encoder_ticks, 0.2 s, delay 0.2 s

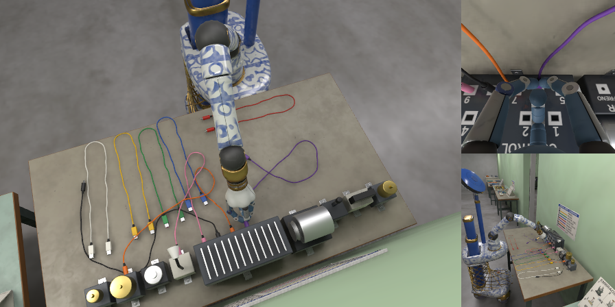R joints 33 35 22 90 -7 25 -73, 677 -154 45, 55 0 -84, 42 87 27, 9, tips 0 -8 143, 8 6 146, 17 -10 96. Torso joints 401. Base. Camera 861 -294 1086, -37 16 -92, 34 94 2
2428,2444,2302,3076,1971,2333,1218,9,0,-8,143,8,6,146,17,-10,96,401,0,0,2048

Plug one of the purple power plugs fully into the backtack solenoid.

2427,2447,2301,3072,1970,2332,1218,11,0,7,133,-11,-8,131,18,-10,95,401,0,0,2048
